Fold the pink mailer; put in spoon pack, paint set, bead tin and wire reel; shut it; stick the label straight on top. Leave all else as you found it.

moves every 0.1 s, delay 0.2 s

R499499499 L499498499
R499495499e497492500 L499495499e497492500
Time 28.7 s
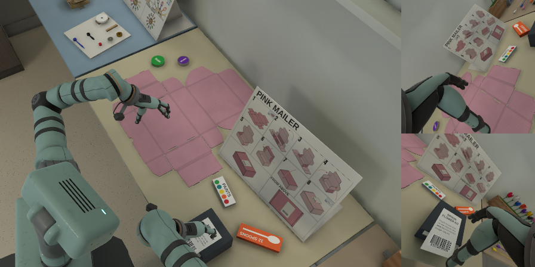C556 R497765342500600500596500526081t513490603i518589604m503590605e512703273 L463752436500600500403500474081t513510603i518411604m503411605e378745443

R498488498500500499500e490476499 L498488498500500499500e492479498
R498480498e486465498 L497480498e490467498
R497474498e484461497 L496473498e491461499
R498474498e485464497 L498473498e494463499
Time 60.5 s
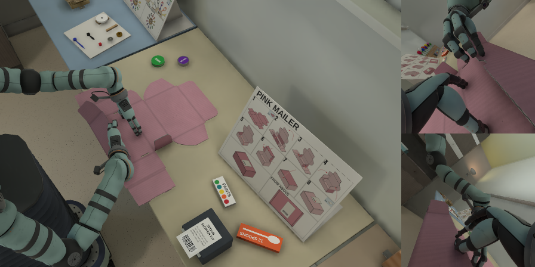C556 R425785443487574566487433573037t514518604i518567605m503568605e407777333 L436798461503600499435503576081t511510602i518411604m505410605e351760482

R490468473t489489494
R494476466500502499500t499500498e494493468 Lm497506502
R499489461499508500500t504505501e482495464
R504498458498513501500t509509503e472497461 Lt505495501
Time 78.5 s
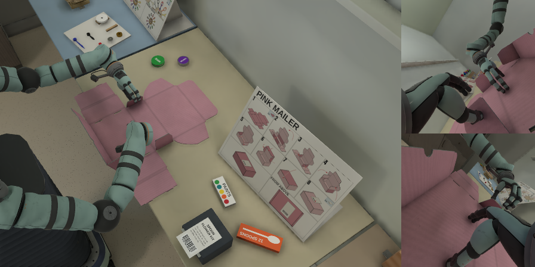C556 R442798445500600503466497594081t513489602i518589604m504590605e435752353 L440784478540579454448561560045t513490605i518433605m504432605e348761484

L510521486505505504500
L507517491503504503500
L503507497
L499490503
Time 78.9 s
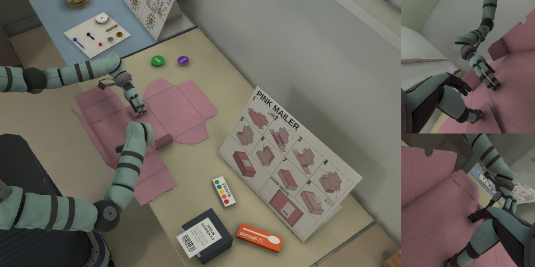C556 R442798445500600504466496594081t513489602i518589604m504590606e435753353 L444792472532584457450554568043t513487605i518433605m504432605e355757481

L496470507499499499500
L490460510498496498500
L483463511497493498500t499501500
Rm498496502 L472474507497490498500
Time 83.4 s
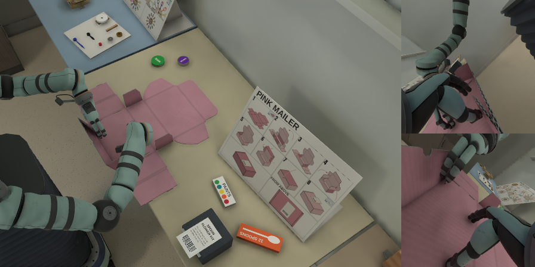C556 R442798445500600504466497594081t513489602i518589604m504590605e435752353 L414786452517596478442528576042t513487605i518433605m504432605e326769488

L510474520495490495500t499502500
Rt501507501 L499473511494487494500
L485479510494487494500
L472487512495487494500
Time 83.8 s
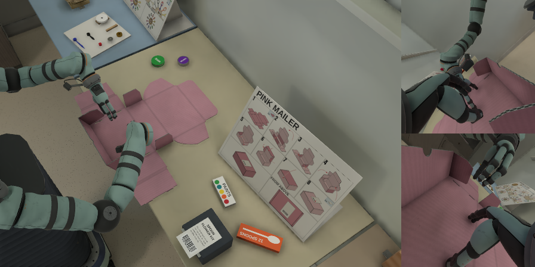C556 R442798445500600504466496594081t513489602i518589604m504590605e435752353 L419776461525593474435536567044t513488604i518433605m504432605e325768490

L462494514495487494500
L457499516495487494500e443514483
Rm498494502 L458504518496487494500e443513475
L461509519496486494500e446510470
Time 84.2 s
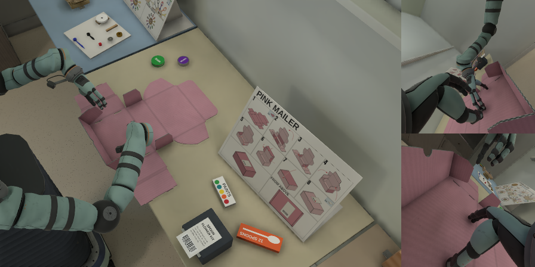C556 R442798445500600504466496594081t513489602i518589604m504590606e435752353 L406770466539588474427547550044t513489604i518433605m504432605e304773486

L465516521497486494500e451509463
L469523524497486493500e458508457
L473528526497486492500e467507454
Rt502507502 L476532527497485492500e476506454
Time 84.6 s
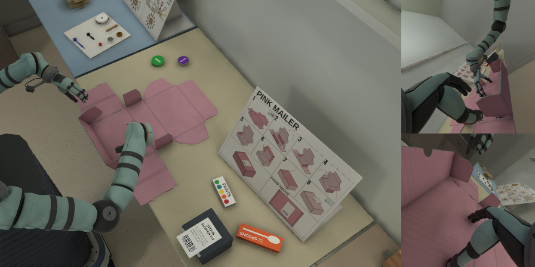C556 R442798445500600504466496594081t512489602i518589604m503590606e435752353 L389775474553582480424557531044t513489604i518433605m504432605e282777470

Rm500495501 L476533527498485492500e484505456
L478531525498486493500e491504461
Rt503508502 L487520515499491496500
Rm500496502 L497508505
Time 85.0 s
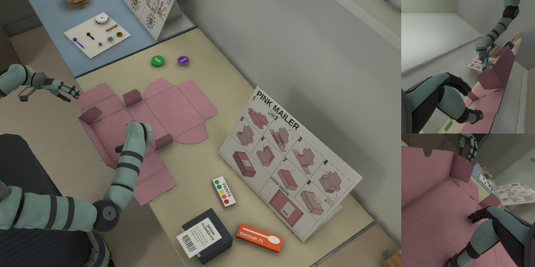C556 R442798446500600504466496594081t512489602i518589604m503589605e435753353 L378788486567574490428568512044t513489604i518433605m504432605e275779452

hold
hold
hold
hold
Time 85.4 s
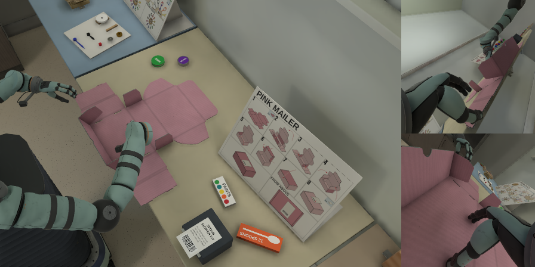C556 R442798446500600503466497594081t513489602i518589604m503589605e435752353 L375791489569572493429570508044t513489604i518433605m504432605e275779449

Rt503507501m500496503
L503499500
L503499500499500500500
Rt503506501
Rm500495502
hold
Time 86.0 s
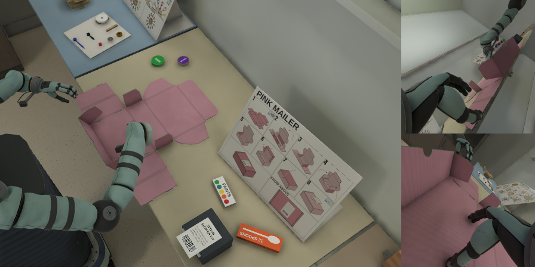C556 R442798445500600504466497594081t513490602i518589604m503590605e435752353 L376791488569572492429570508044t513489604i518433605m504432605e275779450

hold
L504516503
L508530505
L513524509
Rt504505501 L517513512
L518501513
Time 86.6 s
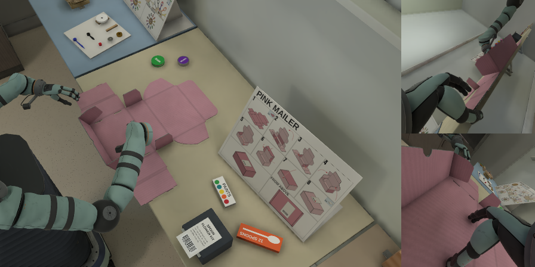C556 R442798446500600504466496594081t513490602i518589604m503590605e435753353 L378799490570571492429570508044t513489604i518433605m504432605e280781450

L517490512501501502500
L512477506501503503500
L506467500500506504500
L505464496500509504500e496490530
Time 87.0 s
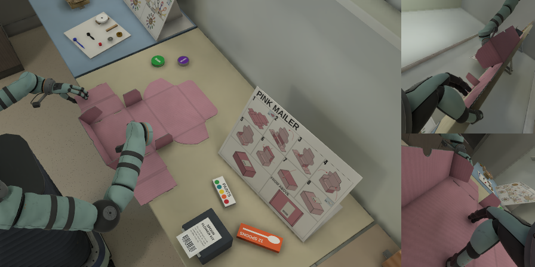C556 R442798446500600504466496594081t513489602i518589604m504590605e435752353 L385798494568573492428569509044t513489604i518433605m504432605e284781458

L508464493501511504500e501489532
L511466489501512505500t500499500e505488536
L513468486501513505500e510487537
L516470483502514505500
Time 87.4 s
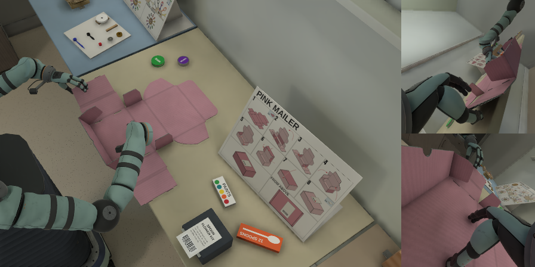C556 R442798446500600504466496594081t513489602i518589604m504590605e435752353 L388780490560578482426563522045t513490604i518433605m504432605e283776473

L518472480502515505500
Rm500496502 L519476477502515505500t500498500
L520480475502515505500
L521483473502514505500
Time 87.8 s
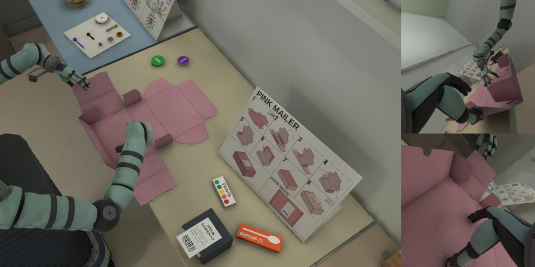C556 R442798446500600504466496594081t513489602i518589604m504590605e435752353 L395768481549583473428556541045t513490605i518433605m504432605e292769489

L522486472503513504500e537490516
L523491470503510504500t500497500e538494509
L521493474503506504500e532495505
Rm499496502 L504492499500501500500
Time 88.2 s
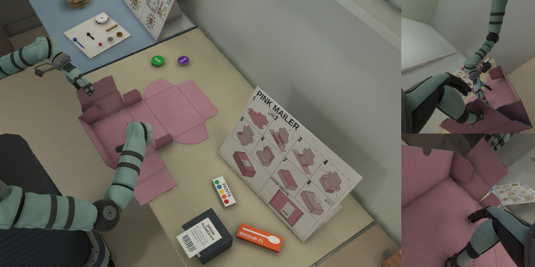C556 R442798446500600504466496594081t513489602i518589604m504590605e435752353 L402763470538587469433549556045t513490605i518433605m504432605e308765497

L489488525497497497500t500500499i500498501m500498500
L493483532498497498500t500501500
L508483527502500501500t500502500i500498500
L525496520506503505500
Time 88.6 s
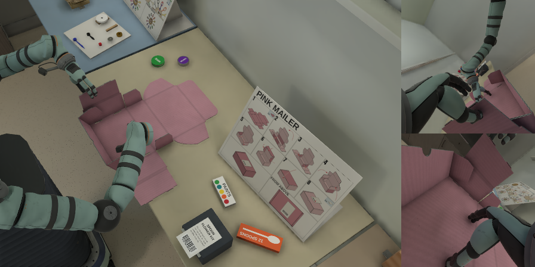C556 R442798446500600504466497594081t513489602i518589604m504590605e435752353 L403759472538587468433549556045t513489604i518431605m503431605e307761500

L535511515510505507500t500501500
L538519512512506508500
L539521512513506509500
Rm499497502 L537523513513506509500e546486495
